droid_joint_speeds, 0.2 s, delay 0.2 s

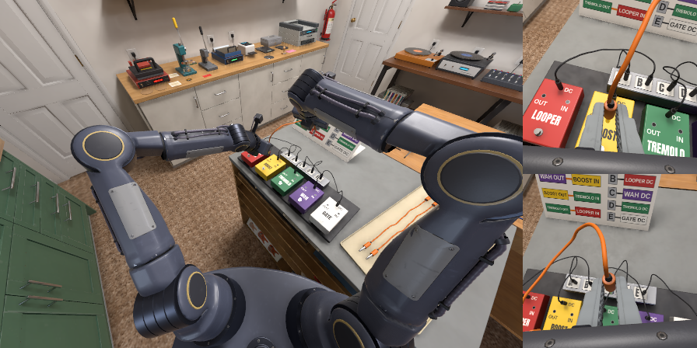R joints -25 30 10 77 -60 71 75, 589 -112 332, 56 -31 -77, -48 -88 -1, 13. L joints 20 42 49 97 -79 28 35, 617 53 191, 64 -39 -67, -53 -85 0, 13. Torso joints 577. Base. Camera 50 10 687, 64 8 -77, 12 -99 0

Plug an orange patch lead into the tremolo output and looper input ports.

[-0.13, 0.30, -0.09, -0.14, -0.26, -0.15, 0.17, 1.00, 0.00, 0.44, -0.11, -0.49, 0.03, -0.06, -0.40, 1.00, 0.000, 0.000, 0.000, 0.00]
